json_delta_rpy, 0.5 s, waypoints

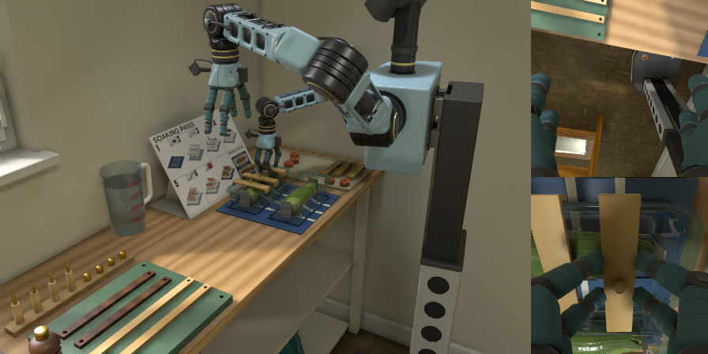R 523 -225 102, 0 0 -100, -13 -99 0, 21, tips 19 -19 130, 19 19 131, -19 18 130, -19 -19 131. L 385 340 465, 0 0 -100, 0 -100 0, 112, tips 19 66 131, 19 -66 131, -19 -66 131, -19 66 131. Base. Camera -126 1341 824, 35 -84 -41, -92 -38 -2

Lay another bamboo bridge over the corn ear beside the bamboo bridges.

{"right": {"position": {"x": 0.8, "y": -1.8, "z": -14.0}, "rotation": {"roll": 0.0, "pitch": 0.0, "yaw": 0.3}, "grip": 0.06, "thumb": {"thumb_x": 0.0, "thumb_y": 22.2, "thumb_z": -9.2}, "index": {"index_x": 0.0, "index_y": -36.2, "index_z": -21.5}, "middle": {"middle_x": 0.0, "middle_y": -36.9, "middle_z": -22.9}, "ring": {"ring_x": 0.0, "ring_y": 34.1, "ring_z": -19.4}}, "left": {"position": {"x": 0.1, "y": -0.5, "z": 0.1}}, "base": {"forward": 0.0, "left": -0.2, "turn_left": 0.0}}
